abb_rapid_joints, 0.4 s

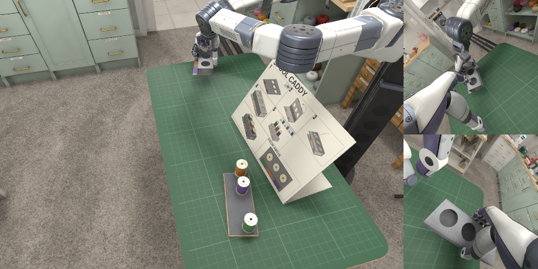R joints 73 -4 -82 46 56 -60 34, 679 93 868, -13 -5 -99, 93 35 -14, 67, tips 16 5 124, 21 87 126, 4 87 125, -12 86 122, -27 87 110. L joints 98 53 -104 85 -63 57 143, 592 248 990, -9 4 -100, -48 87 8, 96, tips 15 13 123, 24 -102 126, 6 -106 125, -10 -40 66, -22 -39 59. Torso joints 705. Base. Camera 291 1112 1593, 24 -60 -76, -93 -37 0
T_ROB_R: MoveAbsJ [73.3,-4.4,-82.1,46.0,55.8,-60.3,34.2], vmax, fine, tool0;
T_ROB_R: g_MoveTo 66.7;
T_ROB_R: Set_thumb [15.6,5.5,124.5];
T_ROB_R: Set_index [20.9,87.4,125.6];
T_ROB_R: Set_middle [4.1,87.0,125.3];
T_ROB_R: Set_ring [-12.3,86.2,121.6];
T_ROB_R: Set_little [-26.7,86.9,109.8];
T_ROB_L: MoveAbsJ [97.6,53.1,-103.7,84.9,-62.9,57.0,143.0], vmax, fine, tool0;
T_ROB_L: g_MoveTo 96.0;
T_ROB_L: Set_thumb [15.4,12.6,122.9];
T_ROB_L: Set_index [23.7,-102.0,125.5];
T_ROB_L: Set_middle [6.3,-106.3,125.1];
T_ROB_L: Set_ring [-10.0,-39.9,65.9];
T_ROB_L: Set_little [-21.7,-38.8,59.4];
Set_torso [705.0];
Set_base [0.0,0.0,0.0];

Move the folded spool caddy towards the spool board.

T_ROB_R: MoveAbsJ [73.3,-4.7,-82.7,45.1,56.3,-59.6,33.9], vmax, fine, tool0;
T_ROB_R: g_MoveTo 51.6;
T_ROB_R: Set_thumb [14.9,22.7,123.6];
T_ROB_R: Set_index [20.8,79.4,125.6];
T_ROB_R: Set_middle [3.7,78.9,124.4];
T_ROB_R: Set_ring [-12.6,83.1,121.6];
T_ROB_R: Set_little [-27.4,89.8,108.7];
T_ROB_L: MoveAbsJ [97.5,53.0,-104.0,84.8,-62.8,56.7,142.8], vmax, fine, tool0;
T_ROB_L: Set_thumb [15.3,12.7,123.1];
T_ROB_L: Set_index [24.3,-106.0,124.4];
T_ROB_L: Set_middle [6.3,-105.8,125.3];
T_ROB_L: Set_ring [-10.1,-39.9,65.4];
T_ROB_L: Set_little [-21.1,-38.9,59.5];
Set_torso [738.9];
